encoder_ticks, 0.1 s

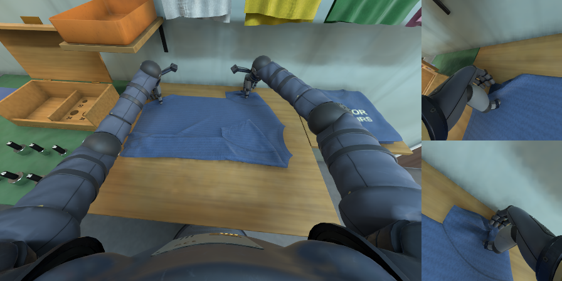R joints 74 23 -69 50 48 -61 37, 769 -227 820, 0 0 -100, 99 -14 0, 42, tips 15 19 124, 21 76 126, 4 76 125, -13 76 122, -28 78 109. L joints 60 16 -39 61 11 -87 57, 730 239 825, 0 0 -100, -80 -59 0, 41, tips 15 -19 124, 21 -75 125, 4 -76 125, -12 -76 122, -28 -78 109. Torso joints 590. Base. Head -3 54. Camera 123 -4 1291, 58 -3 -81, -5 -100 0
2894,2307,1264,2612,2595,1358,2474,42,15,19,124,21,76,126,4,76,125,-13,76,122,-28,78,109,2733,2225,1610,2742,2168,1058,2695,41,15,-19,124,21,-75,125,4,-76,125,-12,-76,122,-28,-78,109,590,0,0,2048,2016,2668

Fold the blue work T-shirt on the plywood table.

2889,2306,1264,2607,2592,1364,2473,42,15,18,125,21,76,126,4,76,125,-13,76,122,-28,78,109,2731,2224,1609,2739,2166,1062,2697,42,15,-18,124,22,-75,125,4,-75,125,-12,-76,122,-28,-78,109,590,0,0,2048,2017,2668
